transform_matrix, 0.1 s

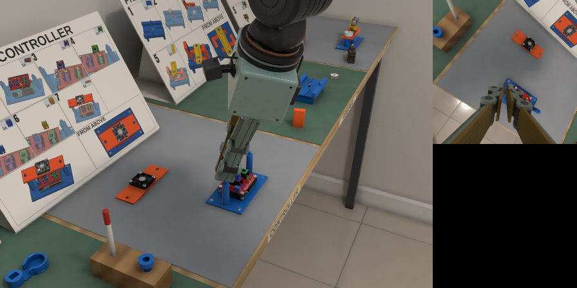R 968 -243 106, 30 -6 -95, 44 -88 20, 8. Camera 661 365 587, 40 -74 -54, -88 -47 -1
matrix: 0.848 0.438 0.300 0.968 0.475 -0.878 -0.063 -0.243 0.236 0.196 -0.952 0.106; gripper: 0.008

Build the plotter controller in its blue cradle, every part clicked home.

matrix: 0.924 0.208 0.320 0.972 0.247 -0.965 -0.084 -0.290 0.292 0.157 -0.944 0.097; gripper: 0.000
